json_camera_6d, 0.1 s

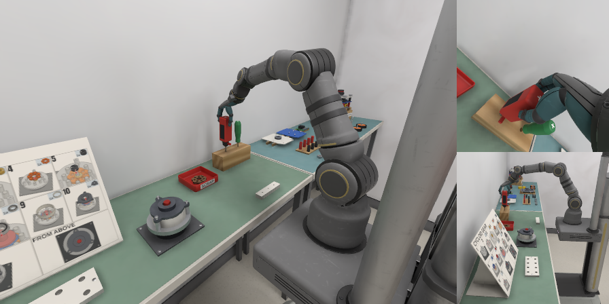R -12 -125 922, 1 91 41, -70 -29 65, 36, tips 13 16 105, 19 64 105, 3 64 105. Base. Camera 453, -1 -92 -39
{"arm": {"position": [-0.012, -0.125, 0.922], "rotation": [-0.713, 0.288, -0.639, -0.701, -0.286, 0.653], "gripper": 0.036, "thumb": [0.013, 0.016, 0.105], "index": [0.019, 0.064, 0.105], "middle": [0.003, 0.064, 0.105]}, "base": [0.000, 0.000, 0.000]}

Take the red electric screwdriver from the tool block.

{"arm": {"position": [-0.012, -0.168, 0.903], "rotation": [-0.712, 0.289, -0.640, -0.702, -0.293, 0.650], "gripper": 0.021, "thumb": [0.016, 0.050, 0.091], "index": [0.017, 0.039, 0.097], "middle": [0.004, 0.049, 0.101]}, "base": [0.000, 0.000, 0.000]}
